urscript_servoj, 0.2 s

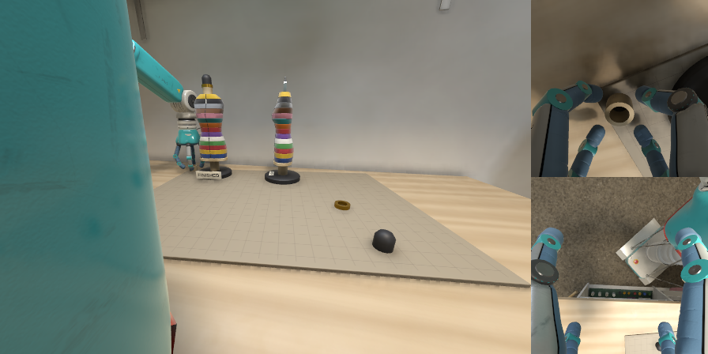R joints 134 64 -90 100 -36 115 153, 312 -221 369, -28 -20 -94, -9 98 -19, 126, tips 0 -73 123, 72 0 123, 0 72 123, -72 0 123. L joints 96 109 -133 71 -57 62 -54, 267 748 27, -1 0 -100, 94 -33 0, 47, tips 0 30 124, 30 0 123, 0 -31 123, -30 0 123. Torso joints 374. Base. Head 56 18. Camera 130 77 189, 54 78 -31, 82 -57 0
servoj([2.3400, 1.1152, -1.5745, 1.7501, -0.6359, 2.0132, 2.6723]) # right
rq_move(0) # right
set_thumb([0.000, -0.073, 0.123]) # right
set_index([0.072, 0.000, 0.123]) # right
set_middle([0.000, 0.072, 0.123]) # right
set_ring([-0.072, 0.000, 0.123]) # right
servoj([1.6812, 1.9070, -2.3246, 1.2417, -1.0006, 1.0781, -0.9407]) # left
rq_move(160) # left
set_thumb([0.000, 0.030, 0.124]) # left
set_index([0.030, 0.000, 0.123]) # left
set_middle([0.000, -0.031, 0.123]) # left
set_ring([-0.030, 0.000, 0.123]) # left
set_torso([0.374])
set_base([0.000, 0.000, 0.0000])
set_head([0.9693, 0.3183])

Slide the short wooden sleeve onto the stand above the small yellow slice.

servoj([1.6612, 1.8991, -2.3346, 1.2484, -0.9845, 1.0427, -0.9449]) # left
rq_move(175) # left
set_thumb([0.000, 0.026, 0.123]) # left
set_index([0.028, 0.000, 0.123]) # left
set_middle([0.000, -0.027, 0.123]) # left
set_ring([-0.028, 0.000, 0.123]) # left
set_head([0.9666, 0.3195])
